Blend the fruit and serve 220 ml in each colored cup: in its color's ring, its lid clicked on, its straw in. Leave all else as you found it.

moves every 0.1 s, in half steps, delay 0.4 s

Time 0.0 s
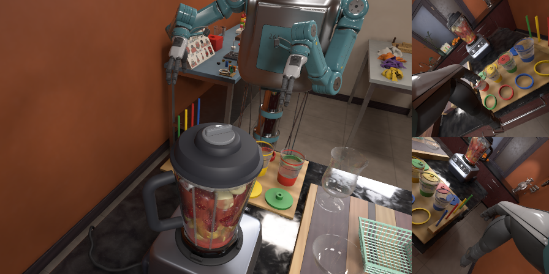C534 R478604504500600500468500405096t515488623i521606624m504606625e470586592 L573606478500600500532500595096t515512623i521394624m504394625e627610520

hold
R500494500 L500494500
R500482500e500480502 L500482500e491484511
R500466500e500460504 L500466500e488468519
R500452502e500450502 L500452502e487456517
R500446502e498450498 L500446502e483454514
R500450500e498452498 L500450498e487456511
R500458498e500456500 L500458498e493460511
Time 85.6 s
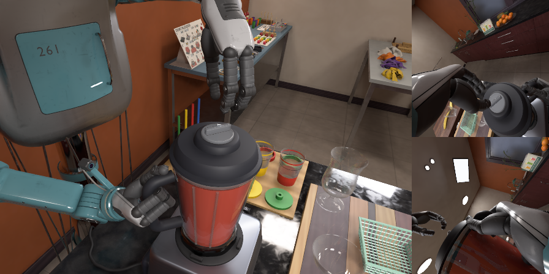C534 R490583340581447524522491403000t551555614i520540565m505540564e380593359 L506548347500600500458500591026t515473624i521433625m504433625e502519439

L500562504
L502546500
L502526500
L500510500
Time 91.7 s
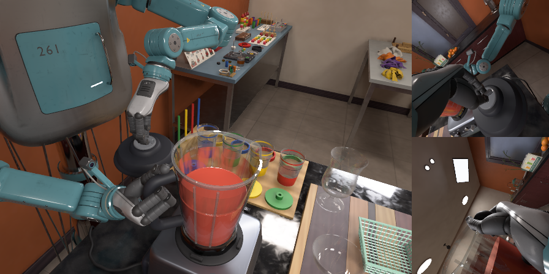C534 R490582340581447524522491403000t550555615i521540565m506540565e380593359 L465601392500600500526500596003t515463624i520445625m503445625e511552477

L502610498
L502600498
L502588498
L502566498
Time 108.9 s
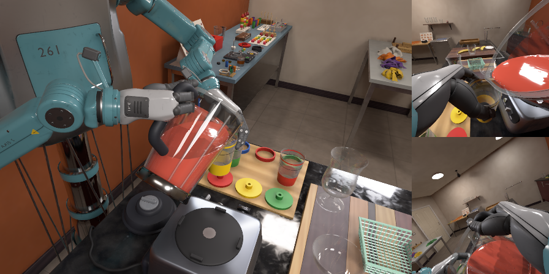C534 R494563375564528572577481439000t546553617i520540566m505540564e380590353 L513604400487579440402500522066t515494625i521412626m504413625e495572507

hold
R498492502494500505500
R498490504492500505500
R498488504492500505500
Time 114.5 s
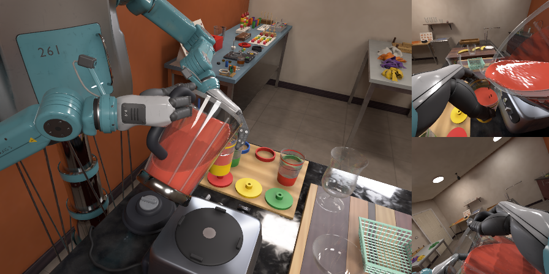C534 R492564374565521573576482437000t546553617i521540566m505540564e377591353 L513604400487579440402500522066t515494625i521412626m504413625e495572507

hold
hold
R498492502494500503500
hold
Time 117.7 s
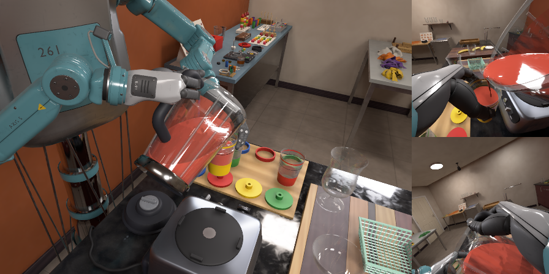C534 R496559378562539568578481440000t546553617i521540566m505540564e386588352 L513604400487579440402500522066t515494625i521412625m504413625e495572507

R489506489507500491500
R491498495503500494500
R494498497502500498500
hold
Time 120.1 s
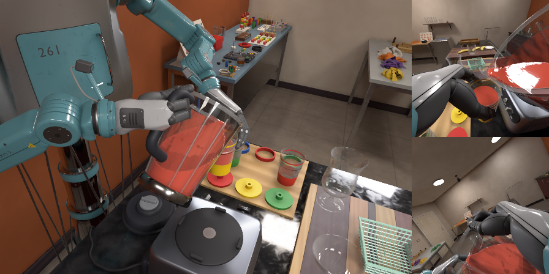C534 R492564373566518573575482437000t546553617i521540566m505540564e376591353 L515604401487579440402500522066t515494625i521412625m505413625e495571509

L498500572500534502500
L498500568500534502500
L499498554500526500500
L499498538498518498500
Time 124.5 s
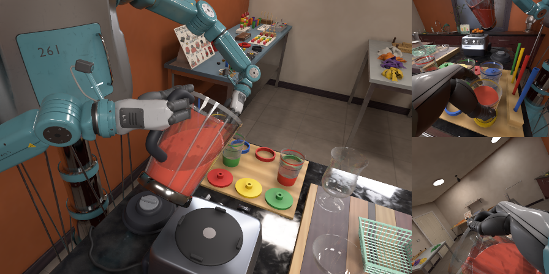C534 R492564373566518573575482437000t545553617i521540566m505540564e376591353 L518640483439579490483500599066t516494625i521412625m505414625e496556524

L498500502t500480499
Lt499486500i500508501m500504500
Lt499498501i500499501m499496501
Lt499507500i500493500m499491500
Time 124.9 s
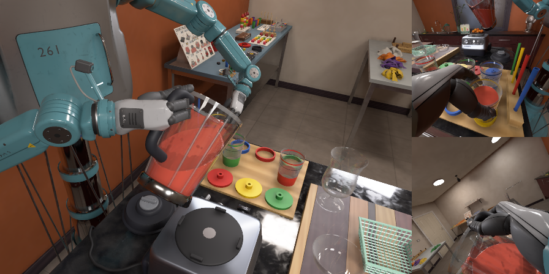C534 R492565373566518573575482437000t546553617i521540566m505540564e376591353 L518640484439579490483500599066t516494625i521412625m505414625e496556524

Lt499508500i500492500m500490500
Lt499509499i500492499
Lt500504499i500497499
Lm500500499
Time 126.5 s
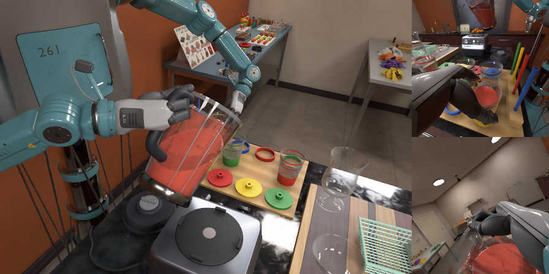C534 R492564373566518573575482437000t546553617i521540566m505540564e376591353 L518640484439579490483500599084t515503624i521404625m504404625e496556524

hold
hold
hold
hold
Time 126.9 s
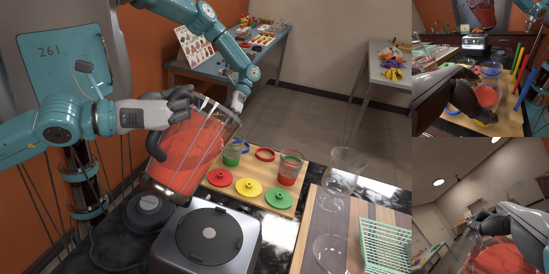C534 R492564373566518573575482437000t546553617i521540566m505540564e376591353 L518640484439579490483500599084t515503624i521404625m504404625e496556524

hold
hold
hold
hold
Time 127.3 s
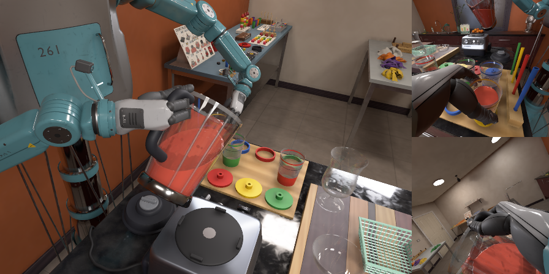C534 R492564373566518573575482437000t546553617i521540566m505540564e376591353 L518640484439579490483500599084t515503624i521404625m504404625e496556524

hold
L500464500t500503500i500496500m500496500
L500424500
L498400502t500503500
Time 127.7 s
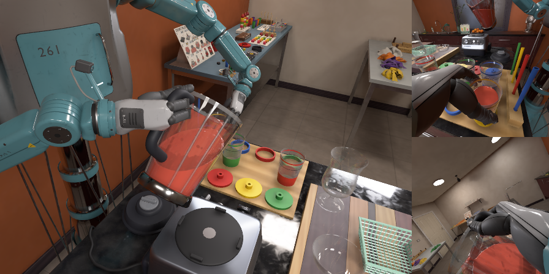C534 R492564373566518573575482437000t546553617i521540566m505540564e376591353 L518640484439579490483500599084t515503624i521404625m504404625e496556524

L496392502
L500388500
L501390494
L506396475500494502500
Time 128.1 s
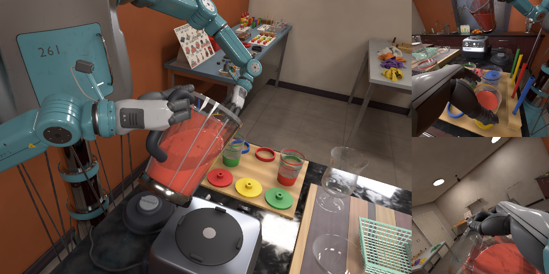C534 R492564373566518573575482437000t545553617i521540566m505540564e376591353 L519629484440579490484500599091t515506624i521400625m504401625e495545531

L512408455500488502500
L522436428498484500500
L528466409498480500500
L531498403500478500500
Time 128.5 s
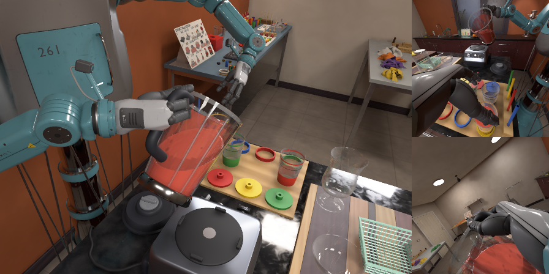C534 R492565373566518573575482437000t546553617i521540566m505540564e376591353 L519608483440579490483500599092t515507624i521400625m504400625e494531536

L532526407500478500500
L523558426498480500500
L515584446498486500500
L508604473
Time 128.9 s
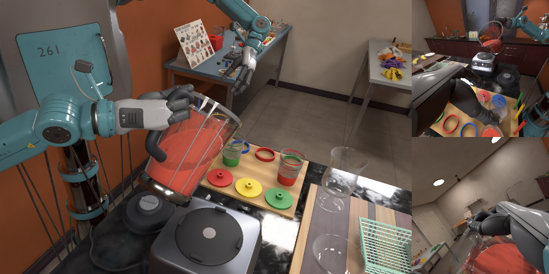C534 R492564373566518573575482437000t546553617i521540566m505540564e376591353 L524594466441579482470500596092t515507624i521400625m504400625e495531534

L501610492
L498596502500498498500
L498574502e500538476
L498540502
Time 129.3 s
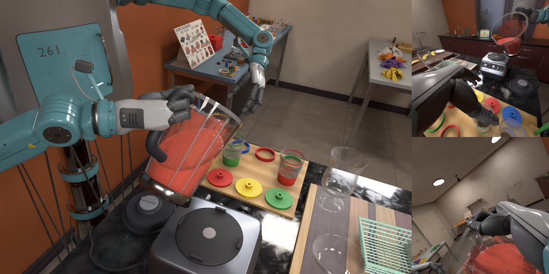C534 R492564373566518573575482437000t546553617i521540566m505540564e376591353 L529608451443578475459500591092t515507624i521400625m504400625e498546527

L498512502
L498500502
hold
hold
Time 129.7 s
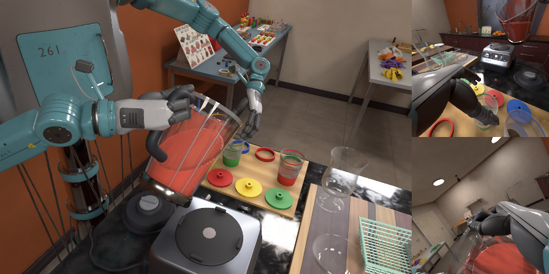C534 R492564373566518573575482437000t545553617i521540566m505540564e376591353 L529626450444578474459500591092t515507624i521400625m504400625e498555522

hold
hold
L500498500
hold
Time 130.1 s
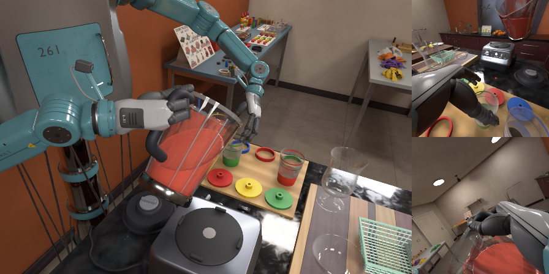C534 R492564373566518573575482437000t546553617i521540566m505540564e376591353 L529627450444579474459500591092t515507624i521400625m504400625e498555521

hold
hold
hold
hold
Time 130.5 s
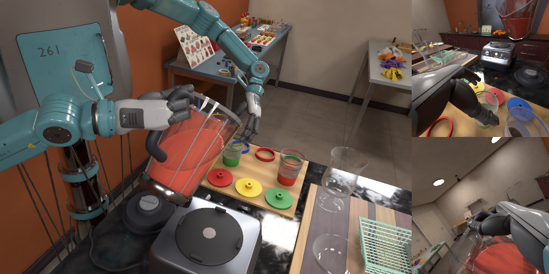C534 R492565373566518573575482437000t546553617i521540566m505540564e376591353 L529627450444579474459500591092t515507624i521400625m504400625e498555521

hold
hold
hold
hold
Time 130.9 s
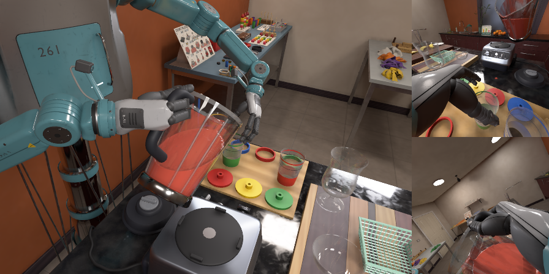C534 R492564373566518573575482437000t545553617i521540566m505540564e376591353 L529627450444579474459500591092t515507624i521400625m504400625e498555521

hold
hold
hold
hold
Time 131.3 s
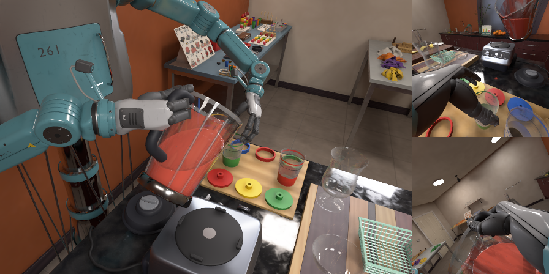C534 R492564373566518573575482437000t545553617i521540566m505540564e376591353 L529627450444579474459500591092t515507624i521400625m504400625e498555521

L498524504
L499548506
L498558504
L500550502
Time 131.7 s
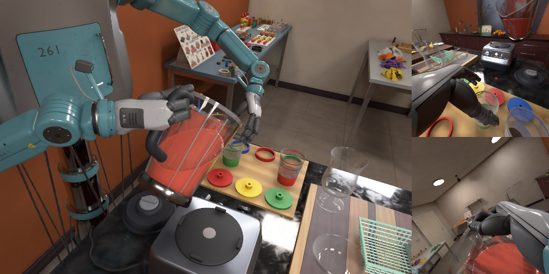C534 R492564373566518573575482437000t545553617i521540566m505540564e376591353 L529627450444579474459500591092t515507624i521400625m504400625e498555521

L498530500
hold
hold
hold
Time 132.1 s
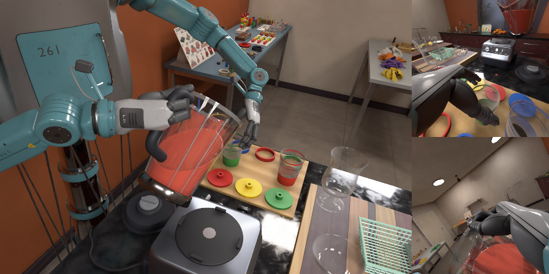C534 R492565373566518573575482437000t545553617i521540566m505540564e376591353 L529637451444579474459500591092t515507624i521400625m504400625e498563516

Lt500493500i500506500m500506500
Lt500488500i500512500m500512500
Lt500487500i500512500m500513501
Lt500488500i500512500m500513501
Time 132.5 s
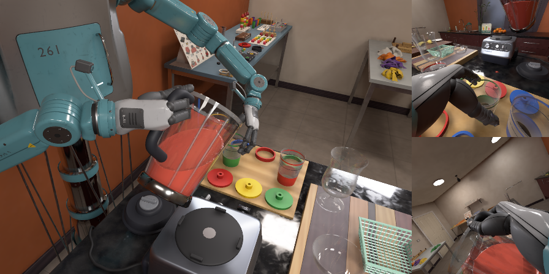C534 R492564373566518573575482437000t545553617i521540566m505540564e376591353 L529639451444579474459500591092t515507624i521400625m504400625e497564515

Lt500496500i500502500m500501500
Lt500489500i500506500m500501499
Lt501481500i500509500m500503499
Lt501481499i499511500
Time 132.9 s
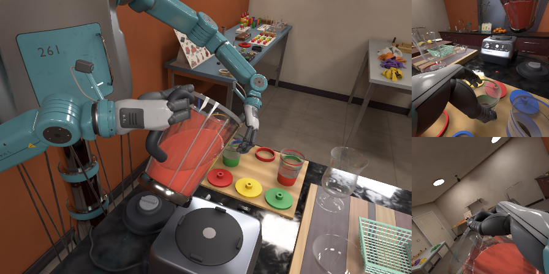C534 R492565373566518573575482437000t545553617i521540566m505540564e376591353 L529639451444579474459500591071t515496624i521410625m504410625e497564515

Lt501480499i499514500m500508500
hold
hold
L500466500m500507499
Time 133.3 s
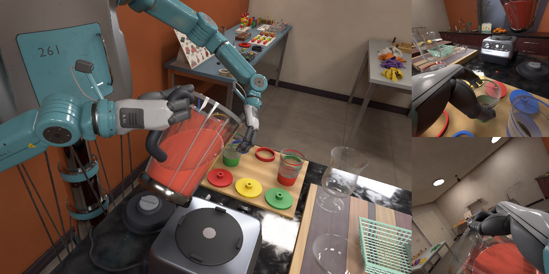C534 R492564373566518573575482437000t545553617i521540566m505540564e376591353 L529639451444579475459500591068t515494624i521412625m504412625e497564515

L497430494500496500500
L490412477500486500500
L482414459500476500500
L477432444500470500500
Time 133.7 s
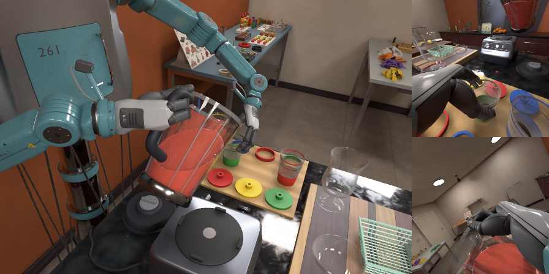C534 R492565373566518573575482437000t546553617i521540566m505540564e376591353 L529639451444579475459500591067t515494624i521412625m504413625e498562517

L474454436500466500500
L476470438500466500500
L479476444498468500500e512474495
L482480451498474500500e515478489
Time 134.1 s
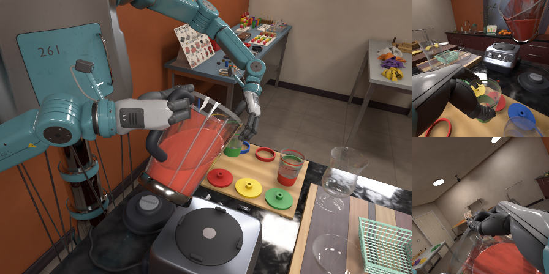C534 R492564373566518573575482437000t546553617i521540566m505540564e376591353 L528623446447579470450500587067t515494624i521412625m504413625e497552525

L485482463498480500500e513482489
L485486469498484502500
L485488471498484502500
L486490473500484500500
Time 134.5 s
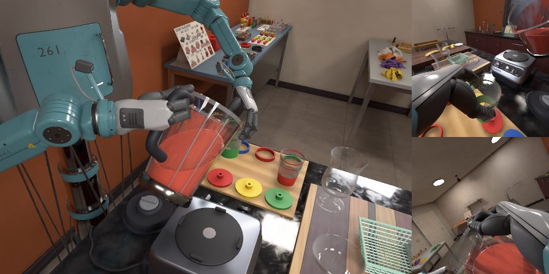C534 R492564373566518573575482437000t545553617i521540566m505540564e376591353 L524616432456580458430499572067t515494624i521412625m504413625e499545527

L485486463500480500500
L479480446500472500500
L478474434500464500500
L478472432500460498500
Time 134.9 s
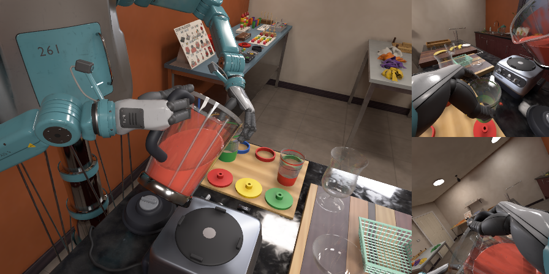C534 R492565373566518573575482437000t545553617i521540566m505540564e376591353 L521613424462579452422500562067t515494624i521412625m504413625e500543525

L476474434498462498500
L479476440498466500500
L484482457500476500500
L492490481
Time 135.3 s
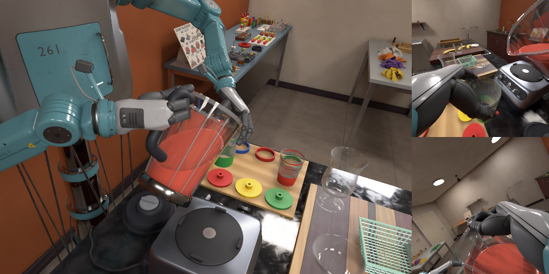C534 R492565373566519573575482437000t545553617i521540566m505540564e376591353 L517609413471579446411499546066t515494624i521412625m504413625e499553521

L496498498
L498500504500500500500
hold
hold
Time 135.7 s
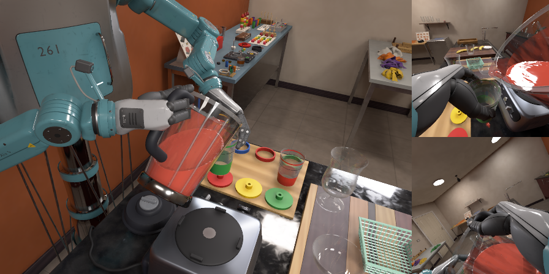C534 R492565373566518573575482437000t545553617i521540566m505540564e376591353 L513604400486579440403500522066t515494624i521412625m504413625e498568507

hold
hold
hold
L498500502
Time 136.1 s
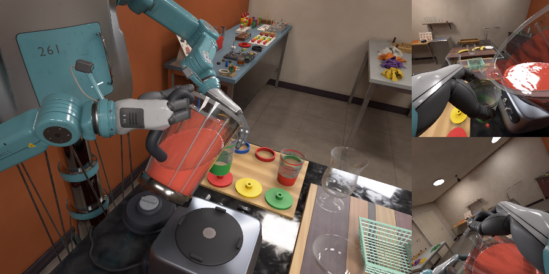C534 R492564373566518573575482437000t546553617i521540566m505540564e376591353 L513604400486579440402500522066t515494624i521412625m504413625e498568508

hold
hold
hold
hold
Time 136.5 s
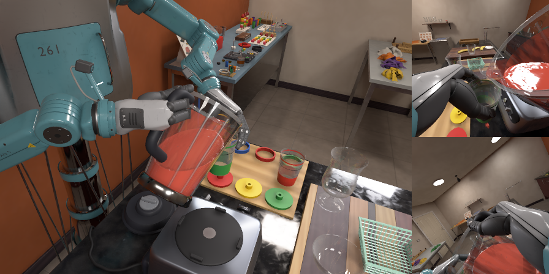C534 R492565373566518573575482437000t546553617i521540566m505540564e376591353 L513604400486579440402500522066t515494624i521412625m504413625e498568508

hold
hold
hold
hold
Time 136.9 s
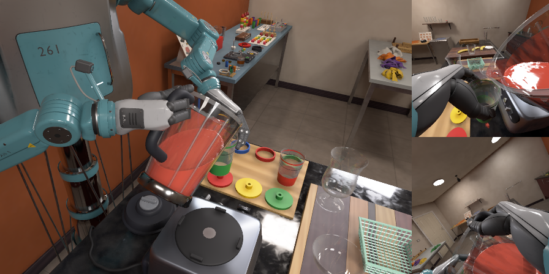C534 R492565373566518573575482437000t545553617i521540566m505540564e376591353 L513604400486579440402500522066t515494624i521412625m504413625e498568508

R498492502494500503500
R498492504
R501490508492500505500
R503488510489498507500
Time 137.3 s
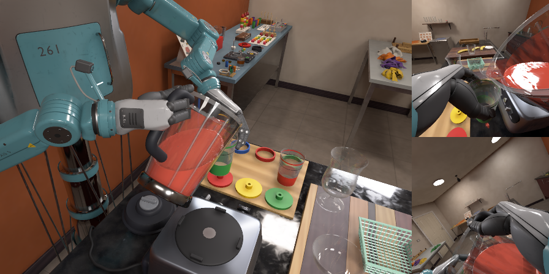C534 R492565373566518573575482437000t545553617i521540566m505540564e376591353 L513604400486579440402500522066t515494624i521412625m504413625e498568508

R505484512485498509500
R505482514483500512500
R505478514483500512500
R505476516483500512500
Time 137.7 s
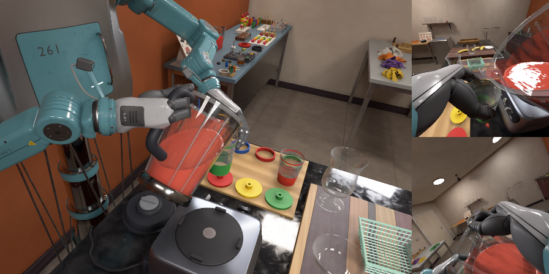C534 R492564374565521573576481437000t545553617i521540566m505540564e377591354 L513604400486579440402500522066t515494624i521412625m504413625e498568508

R507478515483500512500
R507478513483500510500
R505480512485500509500
R503484510487500509500
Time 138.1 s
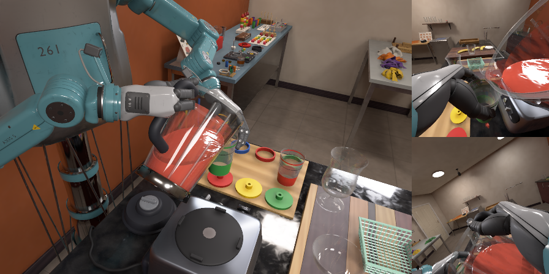C534 R494562376563531571577481440000t546553617i521540566m505540564e381589353 L513604400486579440402500522066t515494624i521412625m504413625e498568508

R503486508489500507500
R500488504491500507500
R498490502
hold
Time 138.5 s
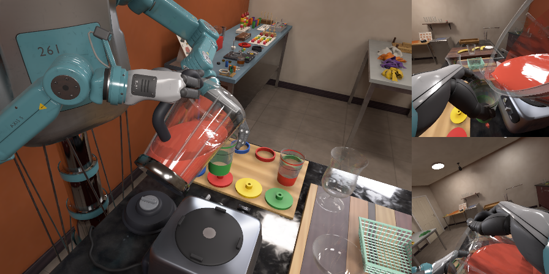C534 R496559380561542567578480441000t546553617i521540566m505540564e388586352 L513604400486579440402500522066t515494624i521412625m504413625e498568508

hold
hold
R498492500e503496492
R500490502492500505500e503490484
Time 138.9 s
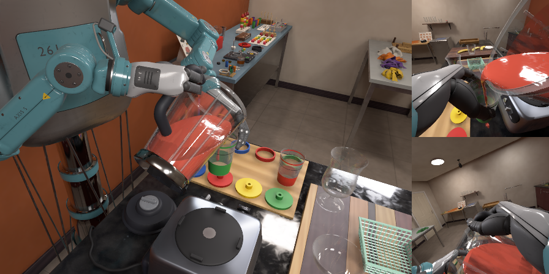C534 R497558380560545566579481442000t546553617i521540566m505540564e390585352 L513604400486579440402500522066t515494624i521412625m504413625e498568508

Re504484478
R500490502490500505500e506482475
Re507486483
R500490502492500505500e507490489
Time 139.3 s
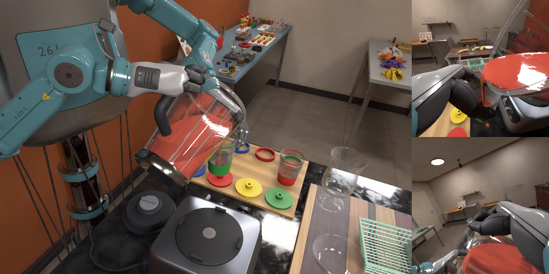C534 R497558381560545566579480442000t546553617i521540566m505540564e390585352 L513604400486579440402500522067t515494624i521412625m504413625e498568508

Re505492491
hold
hold
R498490502492500505500
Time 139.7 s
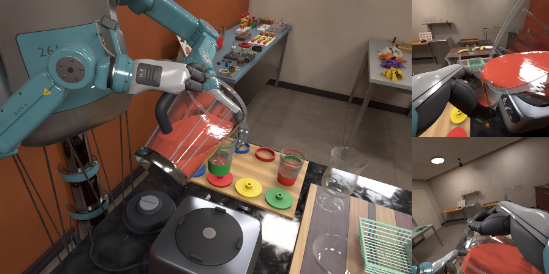C534 R497558381560546565579480442000t546553617i521540566m505540564e391583350 L513604400486579440402500522067t515494624i521412625m504413625e498568508

hold
R498490504492500505500
R498492504492500505500
R498490504492500505500
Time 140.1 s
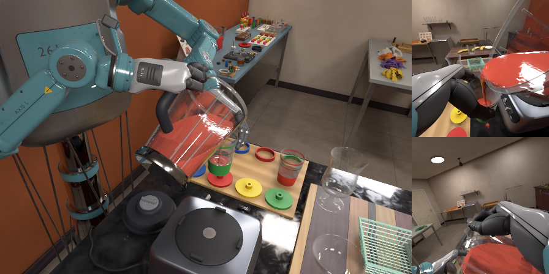C534 R497558381559547565579480442000t546553617i521540566m505540564e391583349 L513604400486579440402500522067t515494624i521412625m504413625e498568508

R498492502492500505500
R498492500
Re501492490
hold
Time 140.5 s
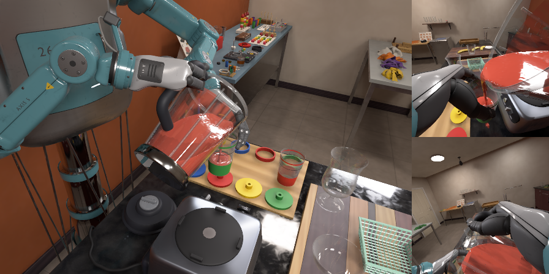C534 R498557382559549564579480442000t546553617i521540566m505540564e392582349 L513604400486579440402500522067t515494624i521412625m504413625e498568508

hold
R498492500492500505500
R500492502
R500490504492500505500
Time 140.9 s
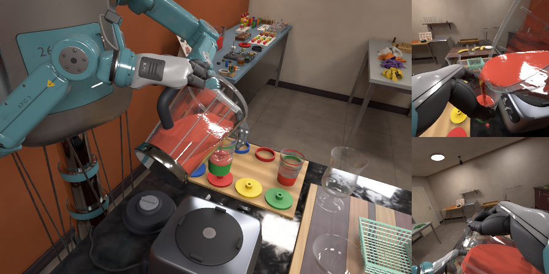C534 R498557382559550564579480443000t546553617i521540566m505540564e393582349 L513604400486579440402500522067t515494624i521412625m504413625e498568508

R498492504492500505500
R498492502492500505500
R498492502493500507500
hold
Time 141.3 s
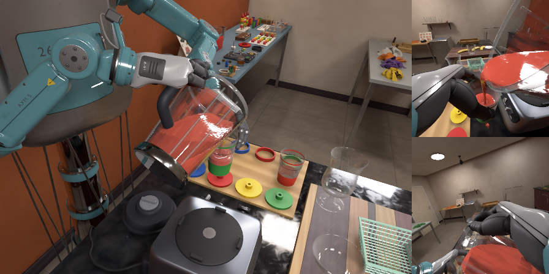C534 R498557382558551564580480443000t546553617i521540566m505540564e394581349 L513604400486579440402500522067t515494624i521412625m504413625e498568508

hold
hold
hold
hold
